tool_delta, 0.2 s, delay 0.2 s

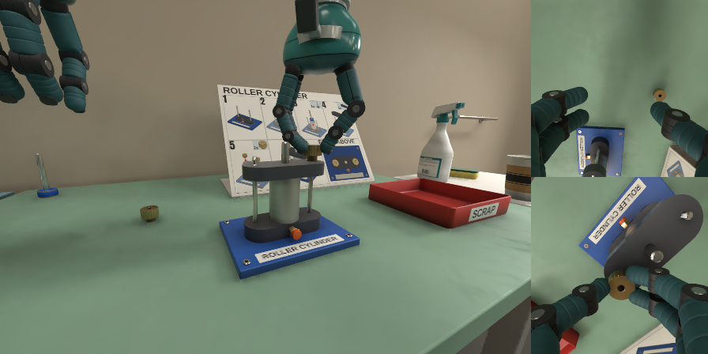R 65 12 264, -1 100 0, -93 -1 36, 14, tips 0 -17 145, 12 14 145, -12 15 146. L -200 -39 197, -1 100 -1, -39 0 92, 57, tips 0 38 145, 12 -37 146, -12 -36 146. Base. Head 1 13. Camera 142, 0 22 98, 100 0 0

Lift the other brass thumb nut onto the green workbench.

R498501499501500391486t500520491i500489495m500487495 L500501500t500500500i500500500m500500500 B500500500
